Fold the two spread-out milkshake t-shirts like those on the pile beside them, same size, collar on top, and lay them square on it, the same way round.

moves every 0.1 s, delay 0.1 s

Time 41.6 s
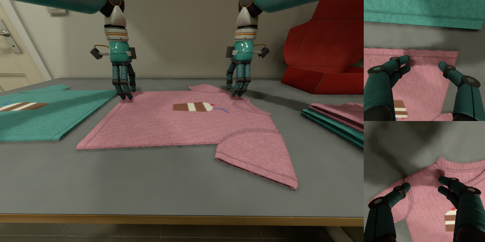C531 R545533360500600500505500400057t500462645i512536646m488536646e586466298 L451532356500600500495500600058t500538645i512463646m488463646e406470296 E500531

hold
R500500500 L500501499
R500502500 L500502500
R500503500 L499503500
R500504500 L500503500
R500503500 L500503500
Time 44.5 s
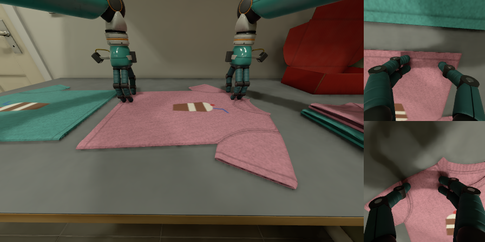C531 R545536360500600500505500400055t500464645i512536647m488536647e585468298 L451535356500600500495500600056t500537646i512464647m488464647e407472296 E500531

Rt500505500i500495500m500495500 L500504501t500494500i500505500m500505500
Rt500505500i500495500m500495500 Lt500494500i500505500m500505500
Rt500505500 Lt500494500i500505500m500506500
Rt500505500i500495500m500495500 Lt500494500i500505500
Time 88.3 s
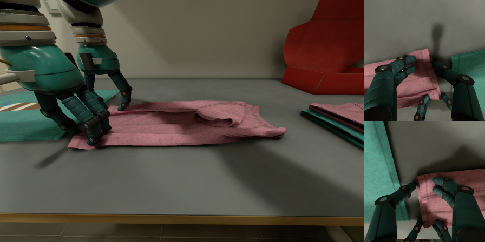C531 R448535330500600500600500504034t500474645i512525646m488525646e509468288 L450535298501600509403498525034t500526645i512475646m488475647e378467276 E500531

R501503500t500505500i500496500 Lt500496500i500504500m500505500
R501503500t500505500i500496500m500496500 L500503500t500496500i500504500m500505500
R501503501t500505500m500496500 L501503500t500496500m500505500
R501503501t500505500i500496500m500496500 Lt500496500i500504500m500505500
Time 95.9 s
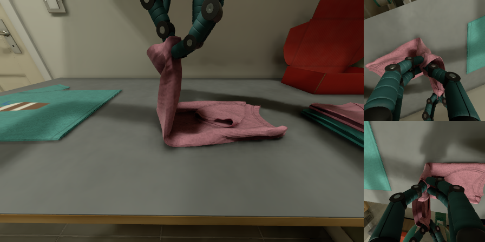C531 R496498332482598500598518504000t500498645i512511646m488513645e572452301 L497498299482597514409478536000t500504645i512491646m488491647e432437300 E500531

R527501501500500503500 L527501501500501502500e532497499
R526502502500500503500 L526502501500501502500
R525504502500500503500 L525504501500501503500
R525509501500500503500 L525509501500500503500
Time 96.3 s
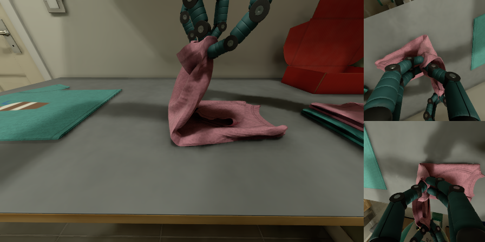C531 R507498333478598500597522504000t500498645i512511646m488513645e584454298 L509498300478597514411475537000t500504645i512491646m488491647e446434299 E500531

R525513501500500503500 L524513501500500503500
R524516501500500503500 L524516501500500503500
R524518501500500503500 L523518501501499502500
R523519501500500503500 L523519501501499502500
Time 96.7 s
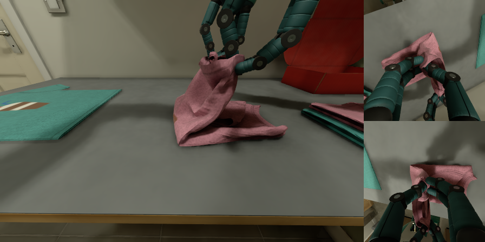C531 R518504333474596500596526504000t500498645i512511646m488513645e594458294 L519504300474596513412470537000t500504645i512491646m488491647e460437298 E500531

R522520501500500503500 L522519501500500503500
R521520501500500503500 L521519500500500503500
R521519502500500503500 L521519500501499502500
R521518502500500503500 L520519500501498502500
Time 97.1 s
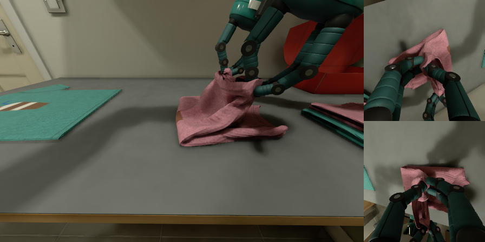C531 R527513333469595500595531504000t500498645i512511646m488513645e603462288 L529512300469594513413466536000t500504645i512491646m488491647e472443295 E500531

R519518501 L519518501501498502500
R517518500500500502500 L517518501501498502500
R515517500500500502500 L515516500501498502500
R513515501500500502500 L513515500
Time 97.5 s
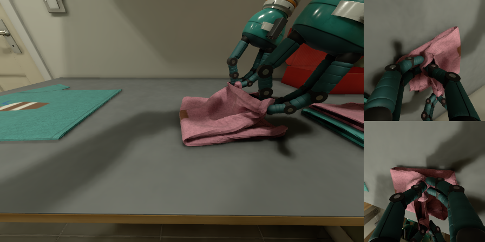C531 R535520334466594500594534504000t500498645i512511646m488513645e609466284 L536520301465593513413463533000t500504645i512491646m488491647e483449290 E500531

R511513501501500502500 L511513500501499501500
R509511501 L508511500
R507508500500500501500 L506508500500499501500
R504506500 L505506501
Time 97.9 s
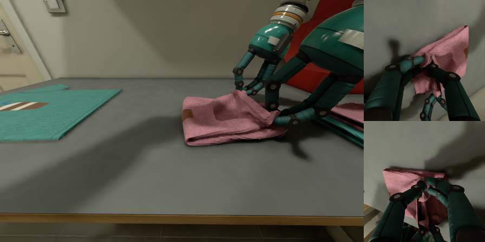C531 R539526334463593501593537505000t500498645i512511646m488513645e613469280 L541525301464592514413461531000t500504645i512491646m488491647e489454286 E500531

R502503501
L501501500
hold
hold
hold
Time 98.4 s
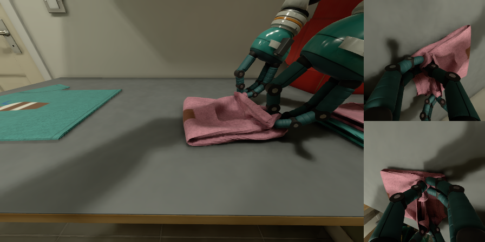C531 R540527334463593500593537505000t500498645i512511646m488513645e613470280 L542527301463592513413461531000t500504645i512491646m488491647e491456285 E500531

R501500500t500521486i500482491m500485493 L501500500t500479486i500516492m500519490
R502500500500500499500t500505494i500493496m500494497 L502500500500500499500t500494495i500505497m500507496
R503500500t500486500i500506500m500505501 Lt500512500i500492500m500492499
R502499500500501499500t500480501i500511500m500509501 L502499500500500498500t500518501i500487501m500487500
R502499500500501498500t500479502i500514501m500512502 L503499500t500520501i500486501m500485500
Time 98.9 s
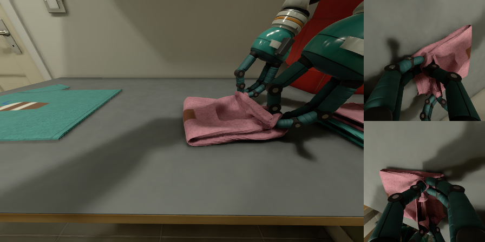C531 R541527334464593500593536505000t500495644i512510645m488512645e613469280 L542527301464592513413462531000t500506644i512490645m488491646e491456285 E500531

R502499500500500498500t500487501i500509501m500507501 L503499500501500498500t500513501i500491501m500490501
R502500500t500496500i500504500 Lt500504500i500497500m500496500
R503500500500500499500 L502500500500500499500
R503500500500500498500i500499500 L503500500500500499500t500497500i500501500m500502500
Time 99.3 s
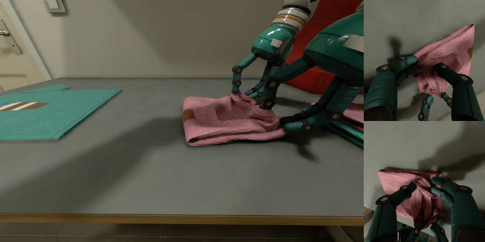C531 R542526334466594501594534504029t500476645i512522646m488522647e613469280 L543526301466593514412464530030t500525645i512477646m488478646e491455285 E500531

R502499500500500498500t500501500 L503500500500500498500t500494498i500504499m500504499
R502499499 L502499500t500492498i500506499m500506499
R502500500500500499500 L501500500500500499500t500495498
L501500500500500499500t500504502i500498501m500497501
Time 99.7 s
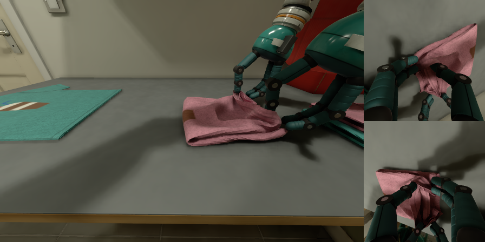C531 R543526334468595501595532504028t500477645i512522646m488522647e614468280 L544526301468594514411466530021t500519644i512480646m488481646e491455285 E500531

R500500500 L501500500t500506502
hold
hold
hold
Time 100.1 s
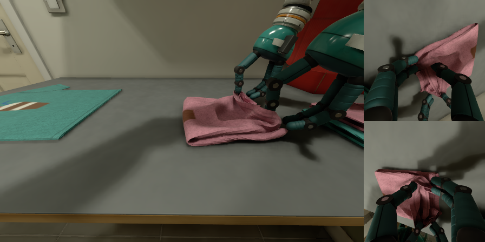C531 R543526334468595501595531504028t500477645i512522646m488522647e613468280 L545526301469594514411466530026t500522645i512479646m488479647e490455285 E500531

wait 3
R503500500500500498500 L502500500500500498500
R505501500500500496500 L505501500500501496500
R507501500499500493500 L507501500500501494500
R509501499499500491500 L509501500500501492500
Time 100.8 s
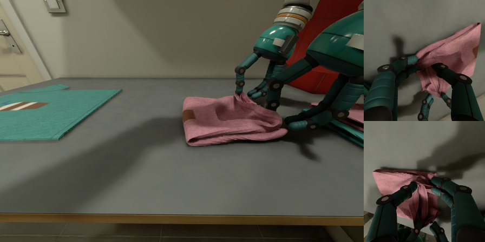C531 R544526334471596501596529504028t500477645i512522646m488522647e613468280 L546526301472595514410469531027t500523645i512479647m488478647e490455286 E500531

R513500500500500489500 L513500500499502490500
R516500500500500488500e496490504 L516500500499502488500
R518499500500500487500 L519500499500502486500
R520499499500500486500 L520499500500502486500
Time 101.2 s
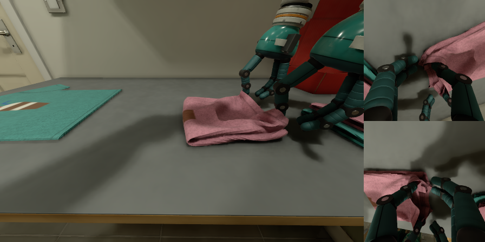C531 R550527334486599500599514504028t500477645i512522646m488522647e612465282 L552527301486598514407482533027t500523645i512479647m488478647e487455288 E500531

R517498499499500487500 L517498500500502487500
R513494500499500489500 L513495500500501489500
R507484500500500494500 L507484500
R503475499 L503475500
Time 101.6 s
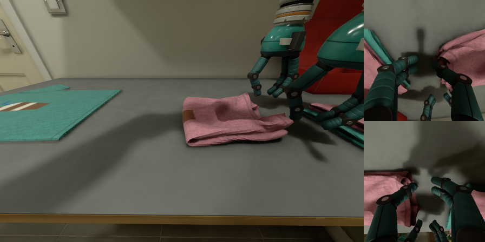C531 R558526334505600499600495504028t500477645i512522646m488522647e610462283 L559526301505599514407500536027t500523645i512479647m488478647e483455291 E500531

R501474499500500501500 L500474500500501501500
R498480500 L498479500500500502500
R493484501500500501500 L493484500
R489486501500500501500 L489486500500500501500
